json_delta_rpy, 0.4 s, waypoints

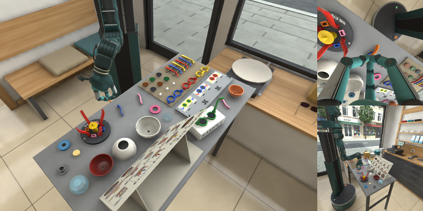R 394 -28 121, -12 3 -99, -73 67 11, 0, tips 0 -9 151, 4 2 150, -8 5 152. Base. Camera 1014 160 759, -65 5 -75, 7 100 1

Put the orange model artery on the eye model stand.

{"arm": {"position": {"x": 42.2, "y": -66.7, "z": 23.8}, "rotation": {"roll": 13.0, "pitch": -30.3, "yaw": -18.6}, "thumb": {"thumb_x": 0.0, "thumb_y": 8.9, "thumb_z": -4.7}, "index": {"index_x": -1.7, "index_y": -1.8, "index_z": -0.9}, "middle": {"middle_x": 10.0, "middle_y": -10.0, "middle_z": -7.0}}}
